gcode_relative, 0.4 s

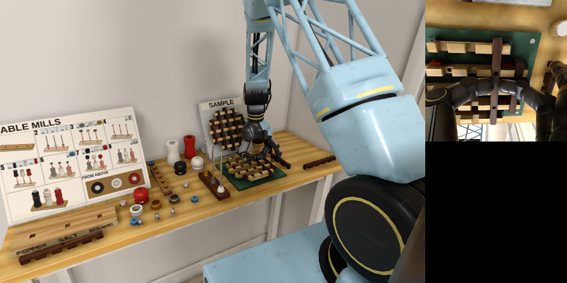R 666 -172 34, 0 -7 -100, 6 -100 7, 4, tips 0 -16 158, 30 95 176, 0 12 160, -30 95 176. Base. Camera -73 313 547, 83 -34 -44, -38 -93 -1

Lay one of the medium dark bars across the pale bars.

G91 G1 X0.0 Y0.0 Z0.0 A0.0 B0.0 C0.0 S11.3
M100 (thumb) 0.0 -12.9 6.0
M100 (index) 0.0 2.2 -1.1
M100 (middle) 0.0 18.1 8.1
M100 (ring) 0.0 2.2 -1.1
